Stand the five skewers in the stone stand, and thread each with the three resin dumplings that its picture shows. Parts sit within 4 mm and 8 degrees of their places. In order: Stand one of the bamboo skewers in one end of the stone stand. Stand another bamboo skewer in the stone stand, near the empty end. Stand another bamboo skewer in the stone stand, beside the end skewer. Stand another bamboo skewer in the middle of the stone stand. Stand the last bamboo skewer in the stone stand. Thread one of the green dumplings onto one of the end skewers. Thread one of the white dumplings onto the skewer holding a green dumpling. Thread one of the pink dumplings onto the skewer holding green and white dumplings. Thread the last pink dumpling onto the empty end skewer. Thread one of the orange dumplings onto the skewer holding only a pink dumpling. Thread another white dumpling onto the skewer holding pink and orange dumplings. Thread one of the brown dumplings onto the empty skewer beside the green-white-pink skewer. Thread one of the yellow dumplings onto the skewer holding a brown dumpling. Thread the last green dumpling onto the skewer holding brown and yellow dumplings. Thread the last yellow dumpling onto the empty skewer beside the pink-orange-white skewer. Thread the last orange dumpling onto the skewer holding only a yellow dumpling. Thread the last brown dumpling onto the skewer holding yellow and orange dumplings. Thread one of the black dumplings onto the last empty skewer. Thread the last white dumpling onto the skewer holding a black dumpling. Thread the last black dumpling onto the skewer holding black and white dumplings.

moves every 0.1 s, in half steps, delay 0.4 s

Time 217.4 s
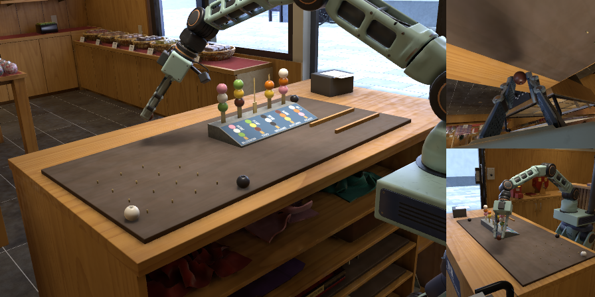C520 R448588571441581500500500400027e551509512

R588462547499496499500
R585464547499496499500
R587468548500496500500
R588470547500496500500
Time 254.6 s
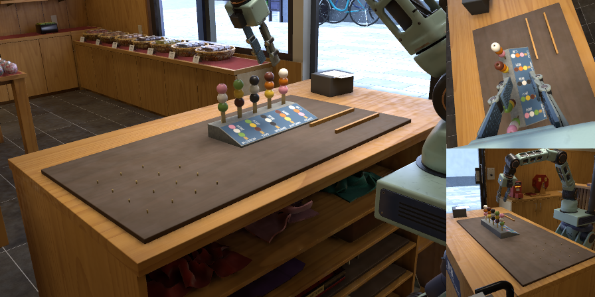C520 R530559584536588533567501425041e562487494

R506500491
hold
hold
hold
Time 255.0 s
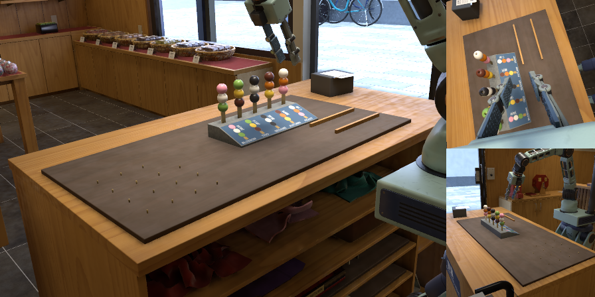C520 R541557573535588533567501426041e572478484

hold
hold
hold
hold
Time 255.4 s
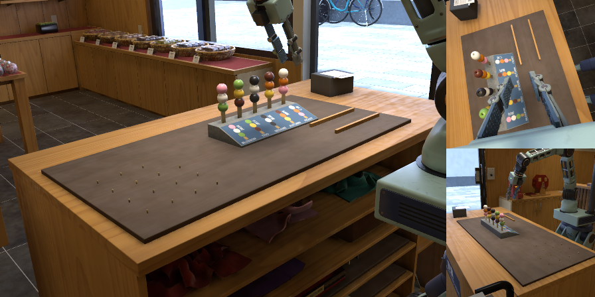C520 R542557572536588532566500425041e573477483

hold
hold
hold
hold
